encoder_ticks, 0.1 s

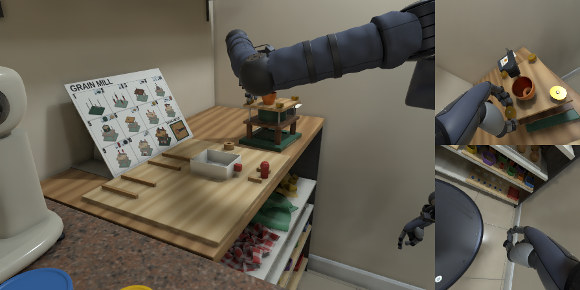R joints -24 12 -9 50 21 -10 -6, 96 -290 487, -37 0 -93, 93 0 -37, 0, tips 32 78 95, 29 110 121, 5 40 64, -10 37 59, -22 37 54. L joints 68 39 -61 83 88 -69 -29, 605 146 1074, 0 0 -100, -42 91 0, 35, tips 15 -22 125, 24 -71 125, 6 -72 126, -10 -40 66, -21 -39 59. Torso joints 799. Camera -155 956 1308, 71 -61 -35, -65 -76 -1
1777,2190,1944,2614,2290,1933,1981,0,32,78,95,29,110,121,5,40,64,-10,37,59,-22,37,54,2823,2490,1359,2993,3052,1258,1721,35,15,-22,125,24,-71,125,6,-72,126,-10,-40,66,-21,-39,59,799

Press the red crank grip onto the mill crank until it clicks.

1778,2191,1942,2613,2293,1934,1981,0,33,78,95,29,110,121,5,40,64,-10,37,59,-22,37,54,2854,2488,1370,3001,3061,1224,1739,35,15,-22,125,24,-72,126,6,-72,126,-10,-40,66,-22,-39,59,799
